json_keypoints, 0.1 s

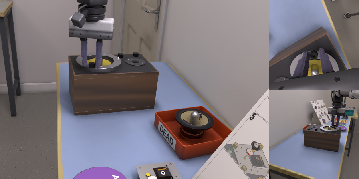R 589 -95 154, 0 0 -100, -85 52 0, 25. Base. Camera 303 -763 433, 49 75 -44, 86 -51 8
{"arm": {"points": [588.0, -94.8, 273.6, 607.9, -106.6, 153.7, 569.2, -82.9, 153.5]}, "base": [0.0, 0.0, 0.000]}

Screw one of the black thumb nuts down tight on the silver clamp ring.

{"arm": {"points": [587.9, -94.8, 273.6, 597.2, -100.0, 153.7, 579.8, -89.3, 153.6]}}
